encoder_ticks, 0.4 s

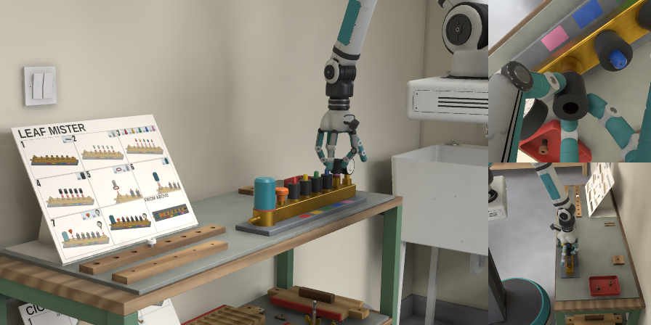R joints 31 39 118 0 23 -20, 446 -233 129, 0 0 -100, 98 -19 0, 25, tips 0 -20 145, 99 -32 140, 13 17 146, -12 17 146, -99 -32 140. Torso joints 859. Camera -163 1670 441, 42 -89 -16, -90 -43 1
2403,2491,3387,2049,2311,1816,25,0,-20,145,99,-32,140,13,17,146,-12,17,146,-99,-32,140,859

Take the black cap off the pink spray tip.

2381,2459,3329,2048,2403,1839,11,0,7,126,90,-29,145,-4,-5,129,4,-5,129,-89,-29,145,859
